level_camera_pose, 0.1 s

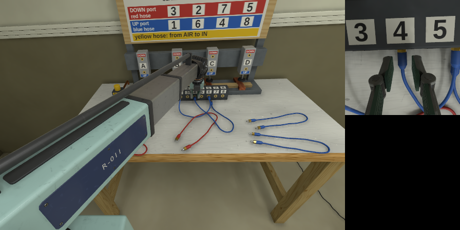R 108 508 811, 1 95 32, 100 0 -3, 27. Base. Camera 563, -3 62 78, 100 5 0
R527627453501595532600500497027 B500500500

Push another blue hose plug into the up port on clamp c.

R533620446498596529600500509032
